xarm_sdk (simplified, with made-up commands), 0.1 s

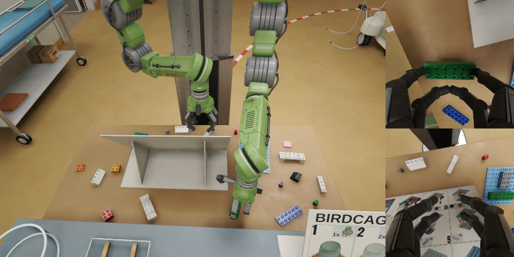R 231 -66 160, 0 0 -100, 35 94 0, 43, tips 19 -30 146, 18 29 146, -18 29 146, -18 -30 146. L 515 17 48, 0 0 -100, -88 48 0, 89, tips 18 52 146, 18 -53 146, -18 -6 139, -18 6 139. Base. Camera 842 -151 802, -68 5 -73, 15 99 -7
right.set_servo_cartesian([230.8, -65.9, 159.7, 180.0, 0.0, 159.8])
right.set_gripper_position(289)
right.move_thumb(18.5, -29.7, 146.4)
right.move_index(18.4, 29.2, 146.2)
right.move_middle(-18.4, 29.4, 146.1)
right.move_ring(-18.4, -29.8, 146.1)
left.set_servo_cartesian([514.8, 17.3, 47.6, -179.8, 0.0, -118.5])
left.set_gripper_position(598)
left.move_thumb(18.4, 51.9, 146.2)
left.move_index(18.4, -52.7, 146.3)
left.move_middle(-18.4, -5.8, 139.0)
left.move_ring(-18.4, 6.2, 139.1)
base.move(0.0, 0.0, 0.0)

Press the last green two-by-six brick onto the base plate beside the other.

right.set_servo_cartesian([230.8, -65.8, 159.7, 180.1, 0.1, 159.8])
right.set_gripper_position(288)
right.move_index(18.4, 29.6, 146.1)
right.move_middle(-18.4, 29.4, 146.0)
right.move_ring(-18.4, -29.8, 146.0)
left.set_servo_cartesian([497.5, 28.6, 54.0, -179.9, 0.0, -139.0])
left.set_gripper_position(498)
left.move_thumb(18.4, 19.6, 142.3)
left.move_index(18.4, -6.6, 137.4)
left.move_middle(-18.4, 0.0, 137.1)
left.move_ring(-18.4, -0.2, 137.1)
